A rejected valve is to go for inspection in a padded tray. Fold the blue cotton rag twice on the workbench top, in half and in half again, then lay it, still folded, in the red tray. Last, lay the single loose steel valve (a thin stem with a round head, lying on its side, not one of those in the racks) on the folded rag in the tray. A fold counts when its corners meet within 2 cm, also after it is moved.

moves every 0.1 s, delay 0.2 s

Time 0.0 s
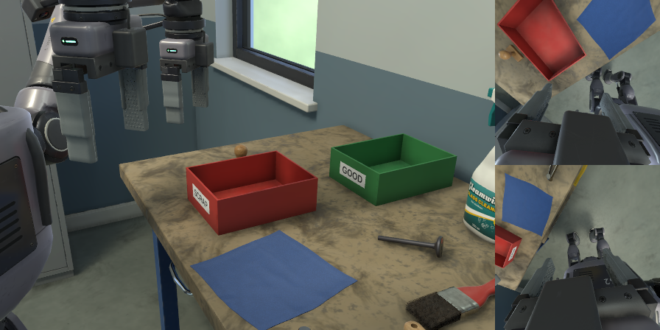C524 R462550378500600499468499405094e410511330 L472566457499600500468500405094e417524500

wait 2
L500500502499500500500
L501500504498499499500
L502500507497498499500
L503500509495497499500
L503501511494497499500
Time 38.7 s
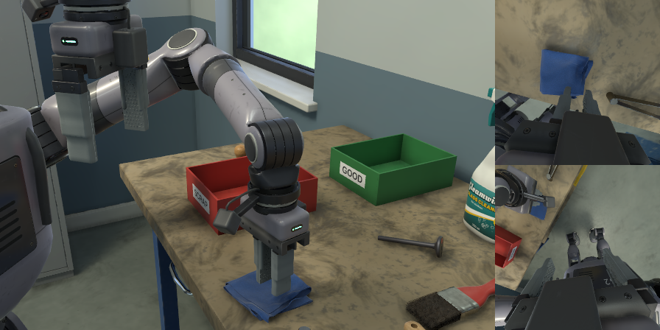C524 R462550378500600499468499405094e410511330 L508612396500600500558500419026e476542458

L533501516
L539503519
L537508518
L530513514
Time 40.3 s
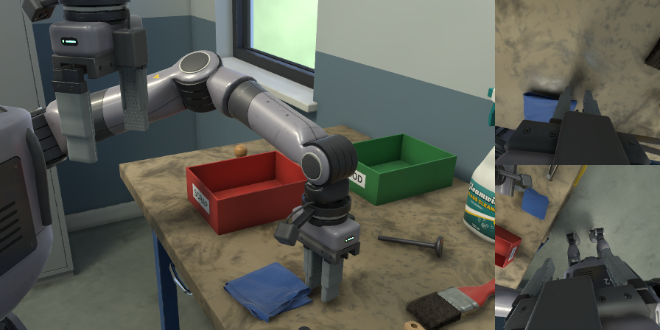C524 R462550378500600499468499405094e410511330 L527620403500600500558500419026e480551456

L485475508499500499500
L470480510498500499511e486481529
L461487512497500498500
L458494513497500498500
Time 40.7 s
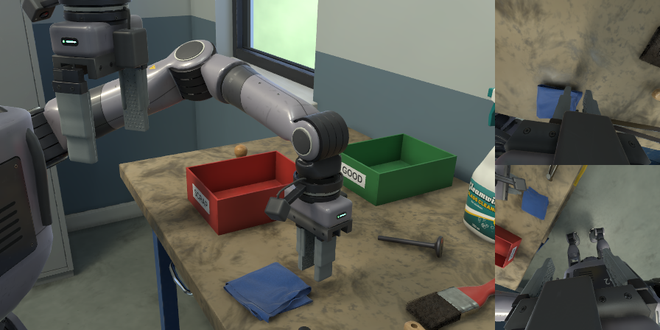C524 R462550378500600499468499405094e410511330 L518610407502600498558497419037e476545464

L465498511498500499500
L477499507499500500503
L488499504499500500500
L494500502
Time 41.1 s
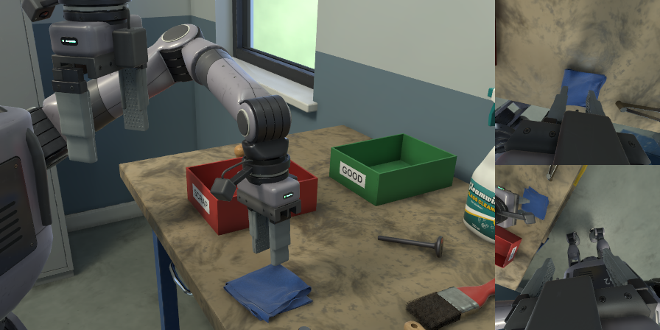C524 R462550378500600499468499405094e410511330 L505609411504600495558493419040e470543476

L497500501
hold
L499500500
hold
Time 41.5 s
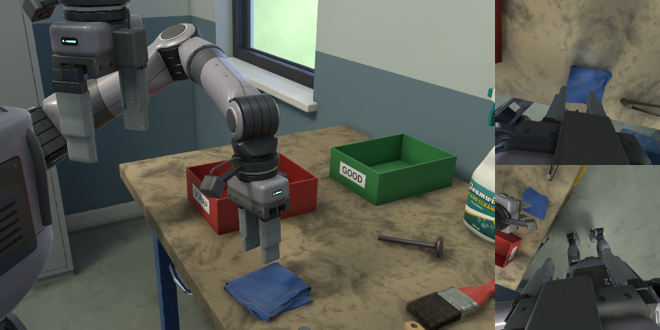C524 R462550378500600499468499405094e410511330 L503609411504600494558493419040e469543478

hold
hold
L505503496501494501508
L511507491502487502517
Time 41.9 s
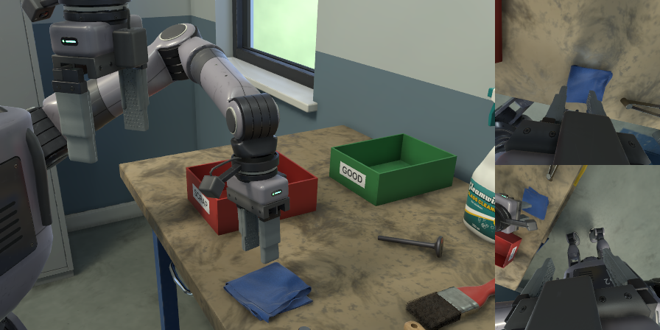C524 R462550378500600499468499405094e410511330 L503609411504600494558493419040e469543478

L513509488503485503500e509497476
L513509488503485503522
L512508489502485502500e510505479
L512509490502485502500e511512483
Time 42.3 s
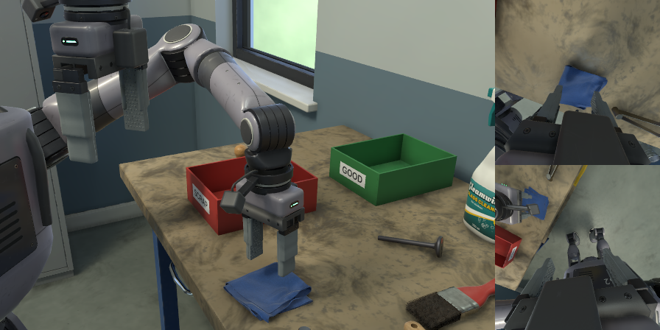C524 R462550378500600499468499405094e410511330 L509613406500600500576500435066e473542468

L509514492502489502500
L505518496501494501500
L502518498
L500517500500500500505
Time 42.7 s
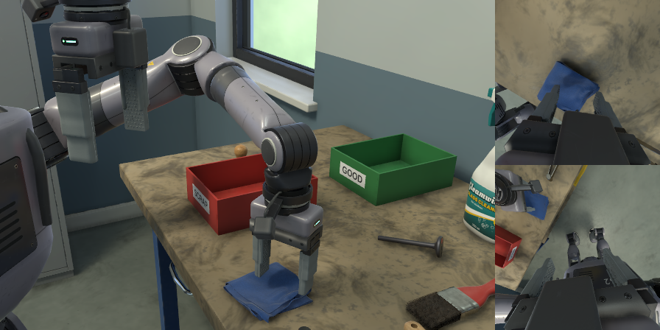C524 R462550377500600499468499405094e410511330 L512618403497600502584503447066e477547462

L500510500
hold
L500503500
L500503500500500500504
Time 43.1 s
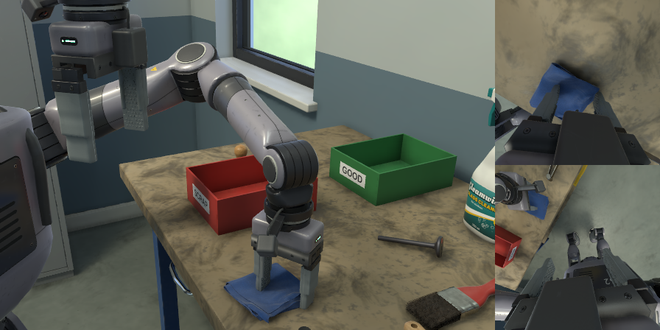C524 R461550378500600499468499405094e410511330 L512622403498600502585503447071e478549462

L499503501
L499503502500500501504
L498503502
L498503502
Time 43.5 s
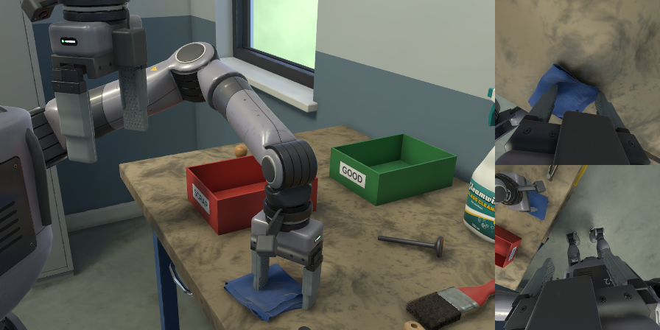C524 R461550378500600499468499405094e410511330 L512622403498600501585502447077e478549462

L498503502
L498501502501500500497
L498490502
L498479503500502500490
